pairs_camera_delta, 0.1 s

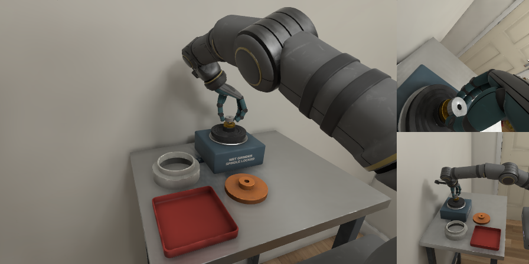R 97 -44 684, -1 91 41, 99 -5 14, 31, tips 12 17 104, 17 61 105, 3 61 105. Base. Camera 374, 2 -91 -41

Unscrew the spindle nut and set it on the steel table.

position x=+0 y=+0 z=+0 rotation rx=+0.0 ry=-3.4 rz=-1.6 grip=-4 thumb thumb_x=+0 thumb_y=+6 thumb_z=-1 index index_x=+0 index_y=-2 index_z=+0 middle middle_x=+1 middle_y=+0 middle_z=+0 | base forward=+0 left=+0 turn_left=+0.0
